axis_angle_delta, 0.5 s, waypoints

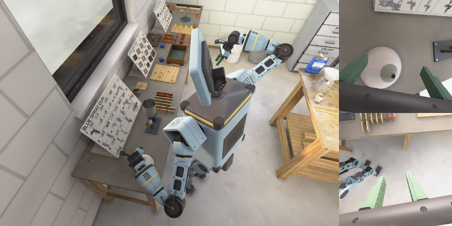R 268 -415 1222, 26 21 -94, 65 -76 1, 40. L 260 432 945, 44 -23 -86, 15 -93 33, 104. Base. Camera -245 659 2079, 41 -45 -79, -73 -68 1

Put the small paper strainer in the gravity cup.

left position: 0.0 0.1 -1.6; rotation: -0.47 0.12 0.87 7.2
base: 0.0 0.0 0.0
